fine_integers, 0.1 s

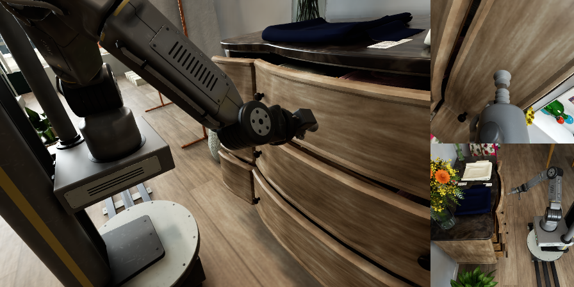R 429 -370 517, 93 5 -37, 21 75 63, 40. Base. Camera 51 -659 768, 38 77 -51, 85 -51 -14
42870,-36986,51747,6724,18708,5254,4000,0,0,0

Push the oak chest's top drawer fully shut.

46499,-36855,51694,7100,17518,5467,4000,0,5,0
